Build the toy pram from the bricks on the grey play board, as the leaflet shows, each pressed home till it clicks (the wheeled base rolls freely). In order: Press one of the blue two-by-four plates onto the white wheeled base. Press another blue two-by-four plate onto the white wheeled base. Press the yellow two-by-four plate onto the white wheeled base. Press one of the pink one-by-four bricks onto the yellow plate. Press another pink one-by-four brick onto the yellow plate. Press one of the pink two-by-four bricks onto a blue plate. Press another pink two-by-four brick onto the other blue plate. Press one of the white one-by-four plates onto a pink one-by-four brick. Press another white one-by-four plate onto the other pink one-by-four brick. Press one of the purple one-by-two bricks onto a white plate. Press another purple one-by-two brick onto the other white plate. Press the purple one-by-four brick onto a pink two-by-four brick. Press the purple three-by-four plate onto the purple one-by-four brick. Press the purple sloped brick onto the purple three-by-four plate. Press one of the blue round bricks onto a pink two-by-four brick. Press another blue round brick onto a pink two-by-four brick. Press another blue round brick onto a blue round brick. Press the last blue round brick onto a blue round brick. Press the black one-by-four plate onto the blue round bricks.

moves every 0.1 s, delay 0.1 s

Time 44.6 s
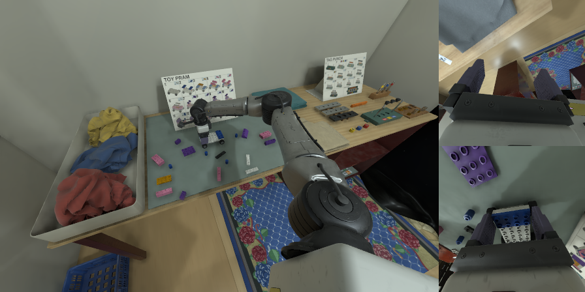C547 R476640399500600499470501595069e551575372 L409577150500600500537501593094e468533092 E431547

R498487497
R494490492
R486495480e492495500 Le500500501
R477498467500500500475
R469500455
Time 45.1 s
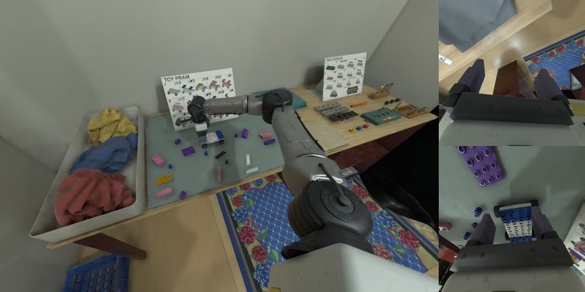C547 R472635393500600500470500595069e549573372 L409577150500600500537501593094e468533092 E431547

R465500449
R464500446500499500500
R463500446e464496496 Le500500501
R463501446
R463500446
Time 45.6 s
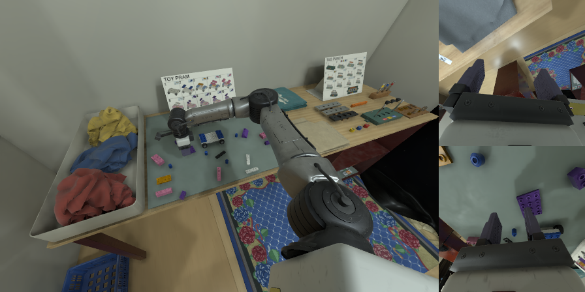C547 R454635366500600500469500595044e531572370 L409577150500600499537501593094e468533092 E431547

R465502447500499500500
R467506450
R473514461e464504489
R482520474e473505490
R492519487
